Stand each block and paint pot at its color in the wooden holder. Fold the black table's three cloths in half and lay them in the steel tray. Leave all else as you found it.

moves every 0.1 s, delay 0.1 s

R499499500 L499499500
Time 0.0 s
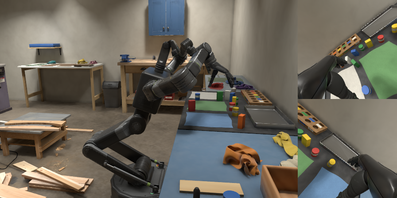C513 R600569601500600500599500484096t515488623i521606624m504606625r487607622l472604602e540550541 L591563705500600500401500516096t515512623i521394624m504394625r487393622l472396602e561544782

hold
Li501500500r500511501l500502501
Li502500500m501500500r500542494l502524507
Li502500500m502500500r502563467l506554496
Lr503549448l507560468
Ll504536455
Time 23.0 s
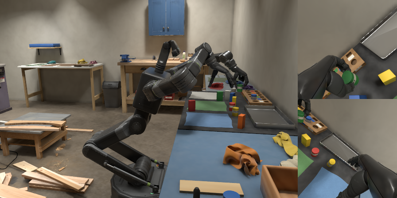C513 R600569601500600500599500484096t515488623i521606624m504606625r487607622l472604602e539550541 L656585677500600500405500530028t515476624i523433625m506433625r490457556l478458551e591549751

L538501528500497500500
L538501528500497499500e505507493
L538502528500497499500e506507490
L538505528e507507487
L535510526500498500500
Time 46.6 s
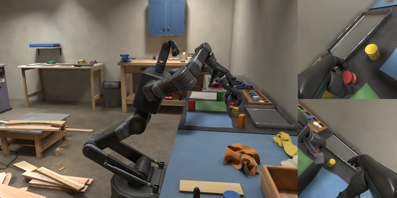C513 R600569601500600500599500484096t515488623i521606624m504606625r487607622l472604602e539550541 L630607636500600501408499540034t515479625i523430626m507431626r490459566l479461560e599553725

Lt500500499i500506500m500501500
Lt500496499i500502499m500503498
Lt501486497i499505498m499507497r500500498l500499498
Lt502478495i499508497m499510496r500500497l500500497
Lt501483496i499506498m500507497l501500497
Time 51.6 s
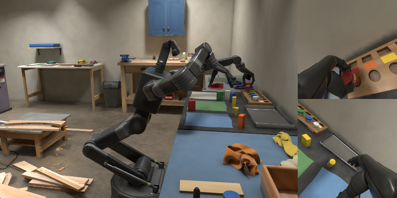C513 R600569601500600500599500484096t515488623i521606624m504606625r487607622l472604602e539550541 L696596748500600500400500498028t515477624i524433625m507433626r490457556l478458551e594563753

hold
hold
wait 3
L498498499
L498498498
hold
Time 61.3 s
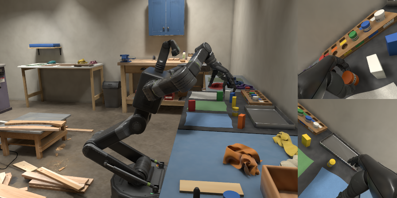C513 R600569601500600500599500484096t515488623i521606624m504606625r487607622l472604602e539550541 L652607728500600500401500515036t515480624i524428625m507429625r490460566l479461559e569567785

Lt500496500i500505500m500506500
Lt500499500i500501500m500501500
Lt500491498i499504499m499504498r500500499l500500499
Lt501482496i499507498m499507497r500500497l500500497
Lt502477494i499510497m499510496l501500497
Lt502479494r500500497
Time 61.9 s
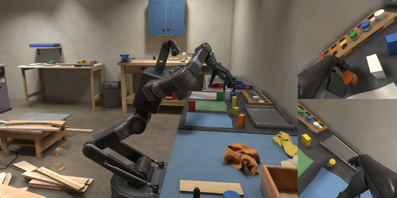C513 R600569601500600500599500484096t515488623i521606624m504606625r487607622l472604602e539550541 L652607728500600500401500515029t515477624i524432625m506433625r490460564l478461557e569567785

Lt502478494i498512497m500512496r500500497l501499498
Lr500500497l500500498
Lr500500497l500500498
Lr500500497l500500498
hold
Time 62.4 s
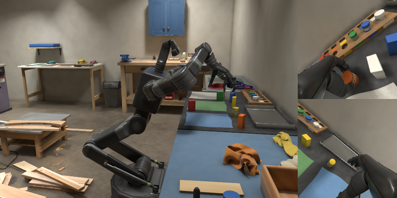C513 R600569601500600500599500484096t515488623i521606624m504606625r487607622l472604602e539550541 L652607728500600500401500515028t515476624i523433626m506433626r490460560l479460554e569567785

Lr500499498l500499498
L499495500
L499489500
L499478499t501478494r499499499l500499499
L499467499
L503459499
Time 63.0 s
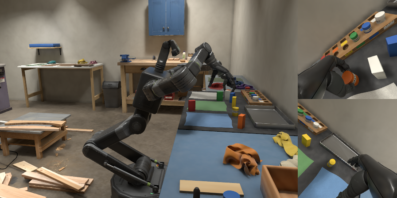C513 R600569601500600500599500484096t515488623i521606624m504606625r487607622l472604602e539550541 L652603728500600500401500515028t515476624i523433626m506433626r490459557l478459551e570566784

L509457500i499511497r500499499
L519464501500499500500
L531478502500498500500
L541491503501497500500e523491475
L545499503501497500500e524492472
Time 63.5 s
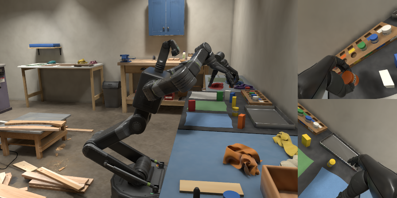C513 R600569601500600500599500484096t515488623i521606624m504606625r487607622l472604602e539550541 L658588728500600500401500514028t515476624i524433626m506433626r490458556l478458551e575561779

L545500503500497499500
L545501504500497499500
L545502504500497499500
L546503504501497499500
L539509502501497499500
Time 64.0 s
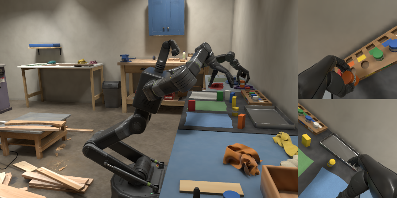C513 R600569601500600500599500484096t515488623i521606624m504606625r487607622l472604602e539550541 L680588730499600500400499510028t515476624i524433626m506433626r490458556l478458551e587559764

L526518501
L513523500
L504519501
L500511500
hold
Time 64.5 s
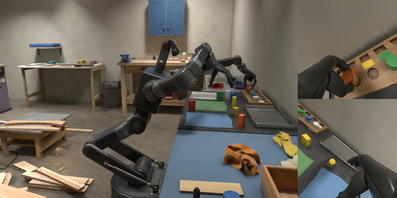C513 R600569601500600500599500484096t515488623i521606624m504606625r487607622l472604602e539550541 L692596731499600501400499507028t515476624i524433626m506433626r490458556l478458551e594563754

L499500500500500499500
hold
hold
hold
hold
L498500500
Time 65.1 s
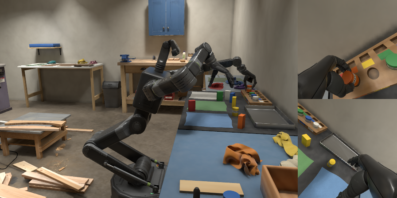C513 R600569601500600500599500484096t515488623i521606624m504606625r487607622l472604602e539550541 L692597731500600501400500507028t515476624i524433626m506433626r490458556l478458551e593563754

L497502501500500499500
Lt503478494r500499500
L498502500
L499502499
L499503500
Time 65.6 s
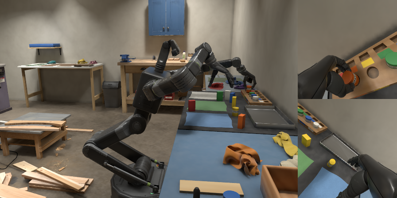C513 R600569601500600500599500484096t515488623i521606624m504606625r487607622l472604602e539550541 L692599731501600501400501507028t516476624i524433626m506433626r490457556l478458551e593564756

L499503500
L499503500
L499504500
L498504500
L498504500
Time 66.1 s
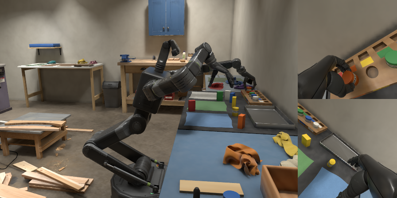C513 R600569601500600500599500484096t515488623i521606624m504606625r487607622l472604602e539550541 L692601731501600501400501507028t516476624i524433626m506433626r490457556l478458551e593565756

L498504500
L499504500
L499504500e501499498
L499503499
L499503499
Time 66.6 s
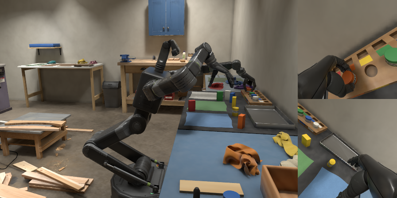C513 R600569601500600500599500484096t515488623i521606624m504606625r487607622l472604602e539550541 L692604731501600501400501507028t516476624i524433626m506433626r490457556l478458551e593566757

L499504500
L499504500
L499504500
L499499500
hold
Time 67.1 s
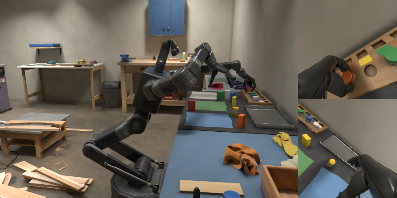C513 R600569601500600500599500484096t515488623i521606624m504606625r487607622l472604602e539550541 L692604731501600500400501507028t516476624i524433626m506433626r490457556l478458551e593566757

hold
hold
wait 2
Lt500486497i499507498m500507498
Lt500498500i500501500m500501500
Lt500501500i500499500m500499500
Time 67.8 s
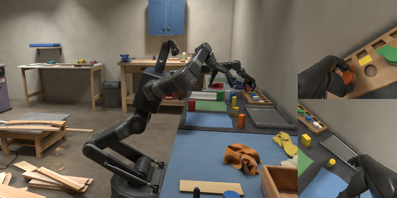C513 R600569601500600500599500484096t515488623i521606624m504606625r487607622l472604602e539550541 L692604731501600501400501507030t515478625i524432626m507432626r490457556l478458551e593566757

Lt500501500i500498500m500499500
Lt500502500i500498500m500498500
Lt500502500i500498500m500498500
Lt500507500i500493500m500491500r500501502l500501502
Lt500510500i500489500m500488500r500503504l501503503
Lt500507500r500503505l501502505
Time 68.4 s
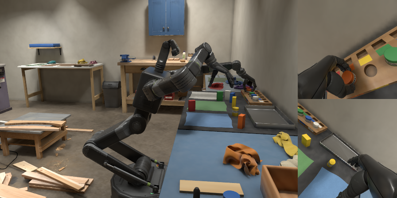C513 R600569601500600500599500484096t515488623i521606624m504606625r487607622l472604602e539550541 L692605731501600501400501507043t515483625i524426626m507425626r490458558l478459552e593566757

Lm500496499r500501506
Ll500500502
Lr500499503l500500502
L499497500t500499500r500500502
L499495500l500500502
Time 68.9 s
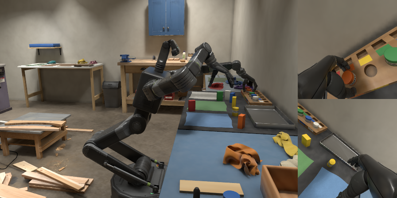C513 R600569601500600500599500484096t515488623i521606624m504606625r487607622l472604602e539550541 L692604731501600501400501507054t515488625i524419626m507419625r490460564l479461557e593566757

L499489500l500500502
L498482500r500500501
L498475500
L498472500
L499475500
